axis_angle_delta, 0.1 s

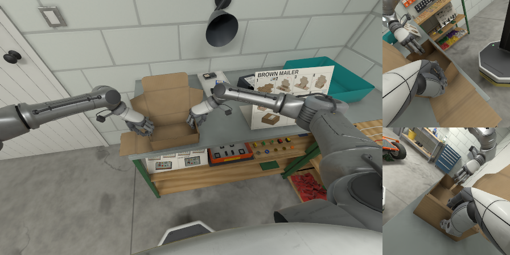R 616 -153 829, 2 17 -99, -1 99 17, 4, tips 17 41 133, 25 61 134, 6 61 133, -11 47 59. L 609 138 848, -5 16 -99, 18 97 15, 0, tips 25 -80 116, 25 -90 113, 6 -90 120, -14 -85 114. Base. Head -13 51. Camera 128 -18 1443, 61 -14 -78, -23 -97 0

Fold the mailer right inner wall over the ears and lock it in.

right position: -0.1 -0.1 -0.4; rotation: -0.01 1.00 0.02 0.8; gripper: 0.0; thumb: 0.3 2.6 -1.2; index: -0.2 -1.2 -0.5; middle: -0.1 -1.0 -0.5; ring: 0.0 0.0 0.0
left position: -0.2 0.3 -1.2; rotation: 0.99 0.10 -0.10 2.4; thumb: 0.2 -0.6 -0.6; index: 0.1 1.2 -0.1; middle: 0.0 0.0 0.0; ring: 0.0 0.0 0.0
base: 0.0 0.0 0.0
